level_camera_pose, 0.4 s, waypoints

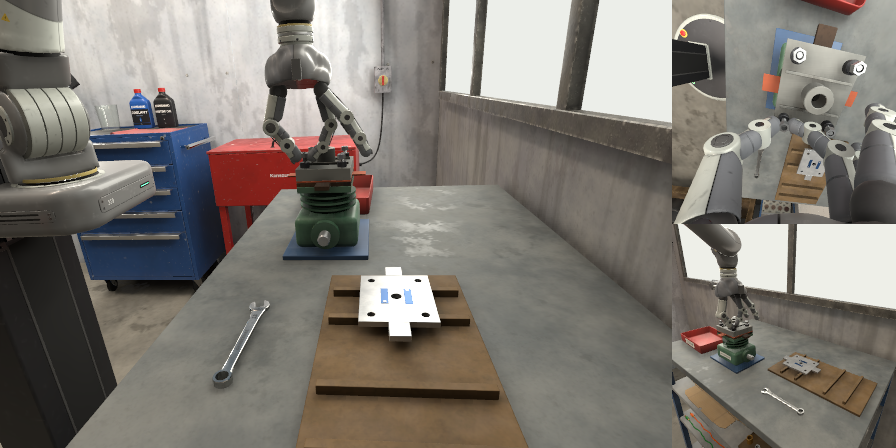R -64 114 701, 0 100 0, 100 0 5, 8, tips 0 -17 175, 30 110 169, 0 14 177, -30 109 168. Camera 308, -2 35 94, 100 5 0
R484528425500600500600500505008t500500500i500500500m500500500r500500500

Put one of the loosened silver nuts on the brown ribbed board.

R484528425500600500595500532000t500509496i500490505m500485493r500487507
